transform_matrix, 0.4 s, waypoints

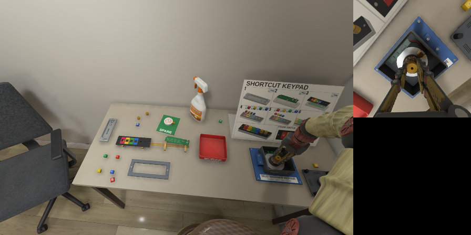R 551 -252 75, 1 0 -100, -60 -80 -1, 26. Base. Camera 53 205 878, 62 14 -77, 22 -98 0
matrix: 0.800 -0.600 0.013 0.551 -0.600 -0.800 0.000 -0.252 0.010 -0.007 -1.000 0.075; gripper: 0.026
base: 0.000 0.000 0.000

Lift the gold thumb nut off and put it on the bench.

matrix: 0.777 -0.629 0.012 0.549 -0.629 -0.777 0.000 -0.248 0.009 -0.008 -1.000 0.096; gripper: 0.015
